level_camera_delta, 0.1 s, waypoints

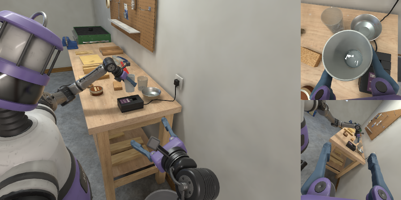R 15 372 410, -46 13 88, 79 -40 47, 100. L -116 543 1095, 52 75 41, 73 -14 -67, 74. Camera 1550, 2 52 85, 100 -4 0

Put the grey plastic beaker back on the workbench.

R500500500500500500500 L448532519507499503494
